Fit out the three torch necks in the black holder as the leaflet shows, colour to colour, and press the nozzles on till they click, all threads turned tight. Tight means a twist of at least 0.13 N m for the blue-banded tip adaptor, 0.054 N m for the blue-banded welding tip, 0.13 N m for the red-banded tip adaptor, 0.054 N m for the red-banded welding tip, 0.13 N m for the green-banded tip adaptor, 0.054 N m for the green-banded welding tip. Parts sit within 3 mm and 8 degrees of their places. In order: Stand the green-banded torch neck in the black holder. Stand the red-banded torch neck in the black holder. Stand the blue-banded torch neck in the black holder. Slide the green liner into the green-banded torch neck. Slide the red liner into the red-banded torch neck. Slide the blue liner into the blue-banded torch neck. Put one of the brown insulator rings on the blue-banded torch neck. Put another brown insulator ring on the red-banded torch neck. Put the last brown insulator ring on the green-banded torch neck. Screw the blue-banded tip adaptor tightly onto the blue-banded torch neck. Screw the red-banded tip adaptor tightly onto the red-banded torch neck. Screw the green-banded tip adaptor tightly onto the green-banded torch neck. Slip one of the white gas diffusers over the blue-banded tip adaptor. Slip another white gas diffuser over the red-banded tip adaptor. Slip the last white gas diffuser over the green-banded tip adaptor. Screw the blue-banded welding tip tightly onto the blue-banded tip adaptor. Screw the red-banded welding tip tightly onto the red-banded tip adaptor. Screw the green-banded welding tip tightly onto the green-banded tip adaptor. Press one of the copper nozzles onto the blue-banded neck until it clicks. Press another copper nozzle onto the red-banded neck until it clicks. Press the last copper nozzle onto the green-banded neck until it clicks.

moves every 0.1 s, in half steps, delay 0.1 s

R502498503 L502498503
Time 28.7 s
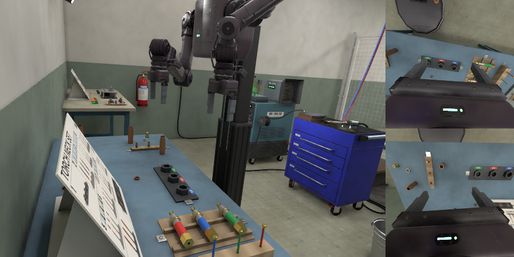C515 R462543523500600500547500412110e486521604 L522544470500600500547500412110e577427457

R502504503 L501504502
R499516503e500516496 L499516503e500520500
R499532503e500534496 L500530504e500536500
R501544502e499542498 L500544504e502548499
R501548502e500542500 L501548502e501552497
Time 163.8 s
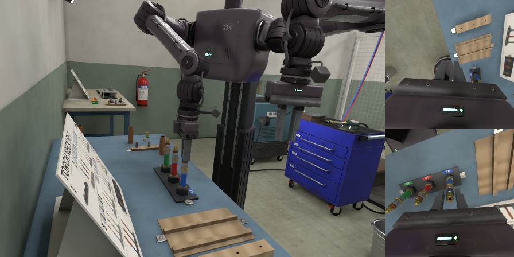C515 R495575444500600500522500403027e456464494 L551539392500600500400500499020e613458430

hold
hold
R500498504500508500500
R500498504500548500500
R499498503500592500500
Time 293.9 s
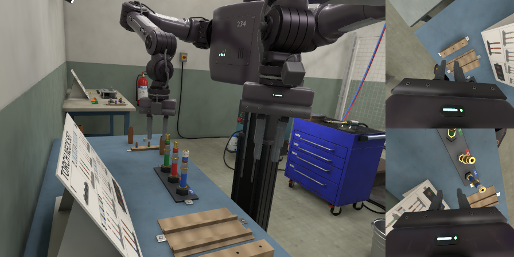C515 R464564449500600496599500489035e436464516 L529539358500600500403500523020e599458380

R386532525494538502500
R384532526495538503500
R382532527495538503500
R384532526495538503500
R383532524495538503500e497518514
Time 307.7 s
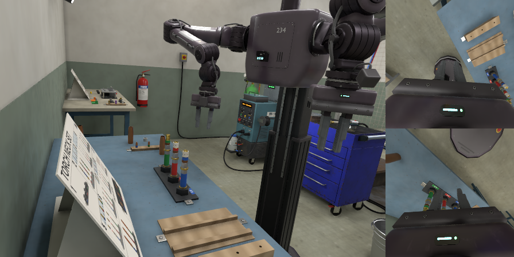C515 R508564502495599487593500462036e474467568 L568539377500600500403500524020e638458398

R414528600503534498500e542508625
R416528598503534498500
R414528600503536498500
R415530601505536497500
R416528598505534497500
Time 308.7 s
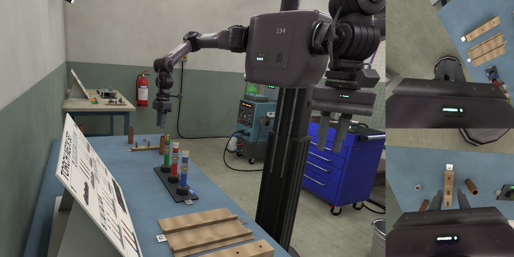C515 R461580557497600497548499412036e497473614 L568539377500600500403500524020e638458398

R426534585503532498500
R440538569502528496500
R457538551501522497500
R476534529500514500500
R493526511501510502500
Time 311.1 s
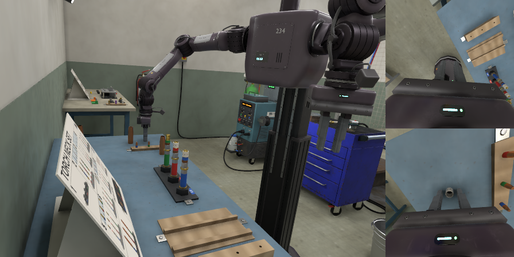C515 R441606580501600500518500402036e487480601 L568539377500600500403500524020e638458398

R503500501500500500500
hold
hold
R500498500
hold
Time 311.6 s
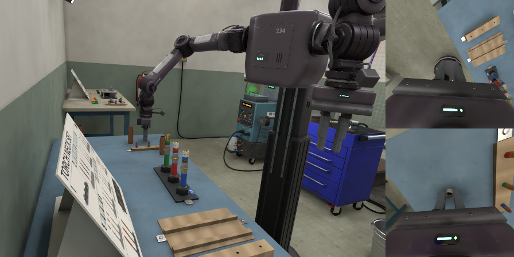C515 R441606580501600500518500402019e487480601 L568539377500600500403500524020e638458398

hold
hold
R506478491500496500500
R511456476500490500500
R522444446500480500500
R535440416500470500500
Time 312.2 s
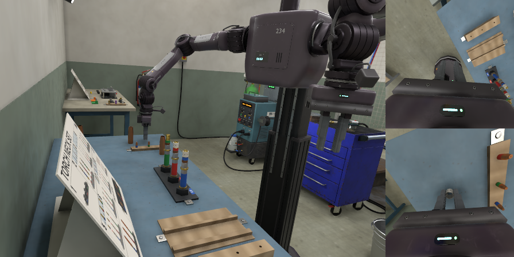C515 R442602577500600500522500402018e488478603 L568539377500600500403500524020e638458398

R542440398500466500500
R546442393500466500500e482486478
R545444391500464500500
R544446389500464500500
R545448391502464499500
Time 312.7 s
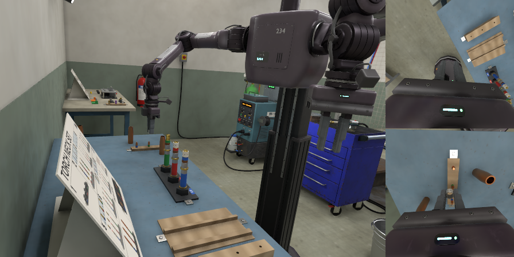C515 R452586550500600500551500414018e486474601 L568539377500600500403500524020e638458398

R545444391500464500500
R546444390499466498500
R545446391499466498500e464482421
R544446389500464500500e468480409
R545448391500464500500e474478403
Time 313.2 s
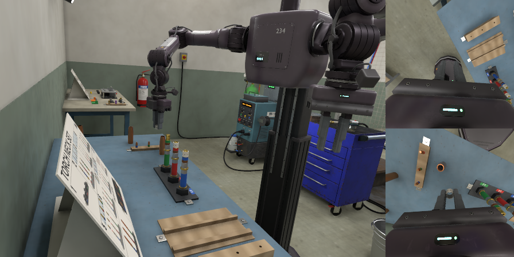C515 R464571519500600500577500436018e478471585 L568539377500600500403500524020e638458398

R544452394500466500500e481472396
R540458399500470500500e489464393
R535474416500474500500e497472409
R528492435499478498500 L502498503
R517508463499486498500
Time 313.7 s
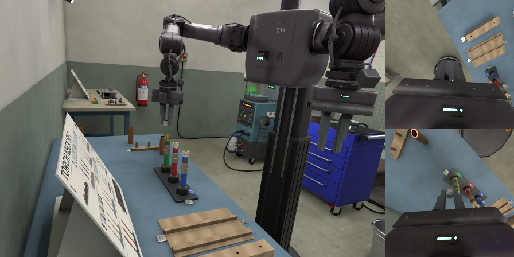C515 R475559490500600501593501463018e473463558 L568539376500600500403500524020e638458398

R506518487498492501500
R501514502498496501500
R500504504
hold
hold
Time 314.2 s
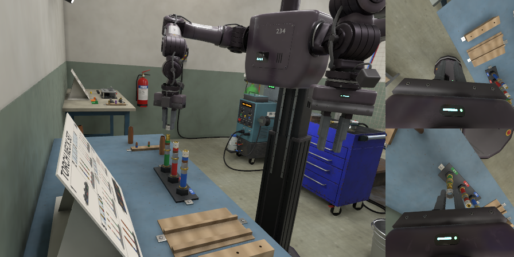C515 R477562485500600500595500470018e473464553 L568539377500600500403500524020e638459398

hold
hold
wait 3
R500498504
R499500506
hold
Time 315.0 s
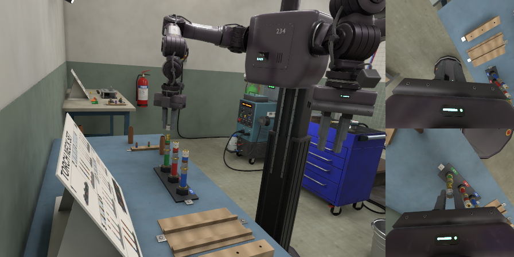C515 R477562485500600500595500470018e473464553 L568539377500600500403500524020e638459398

hold
hold
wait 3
R502512503
R503526505
R500528504
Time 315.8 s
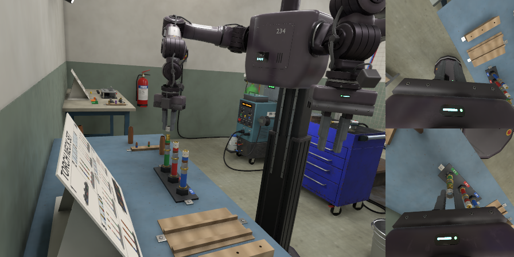C515 R477564485500600501595500470018e473465553 L568539377500600500403500524020e638459398

R499520503
hold
R500504504
hold
hold
R502514503
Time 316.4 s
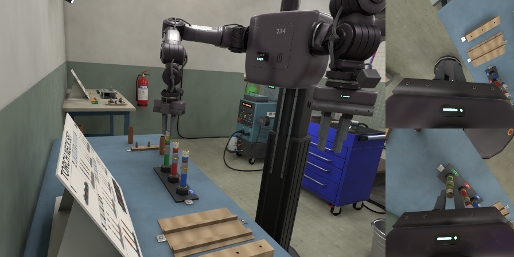C515 R477568485500600500595500470018e473467552 L568539377500600500403500524020e638459398

R502526503500500500512
R499518503
R499506503
hold
hold
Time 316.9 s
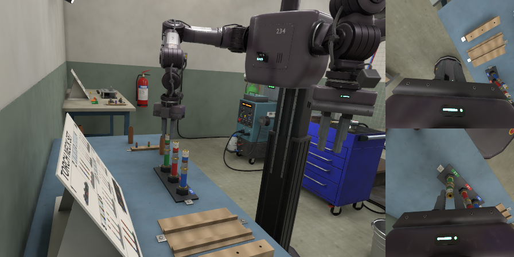C515 R477572485500600501595500470025e473469551 L568539377500600500403500524020e638459398

hold
hold
hold
R501478502500500500493
R499460506500498500500
R492464517500486500500e500474514
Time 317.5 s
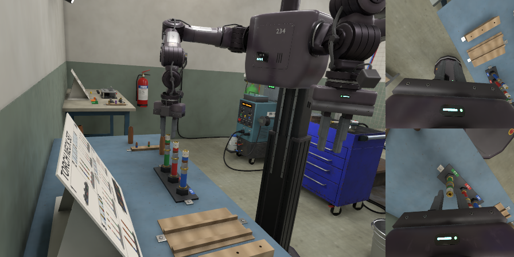C515 R477569485500600501595500470030e473468552 L568539377500600500403500524020e638459398

R479478534500472500500
R462498560500452500500
R445516582499434498500
R436526593499424498500
R435532596500420500500
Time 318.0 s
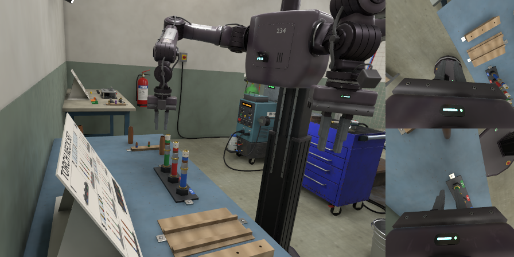C515 R467568500500600500599500513023e473464564 L568539377500600500403500524020e638458398

R436534597501418502500
R436534597500418500500e511520559
R435534596500418500500e513532558
R435538596498418501500e513526546
R441540590498422501500e511524533
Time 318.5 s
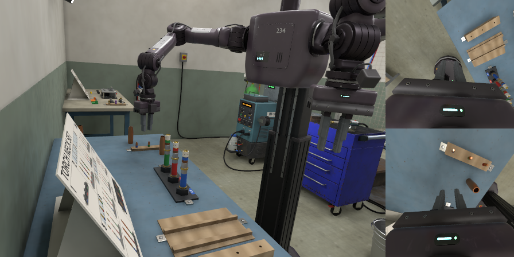C515 R449578526500600500562500579023e477468582 L568539377500600500403500524020e638458398

R447542581501428502500e507524519 Le492498498
R459542562501438502500e506522506
R472538542498452501500e502520499
R486532523500466500500e499518491
R496522509501478502500
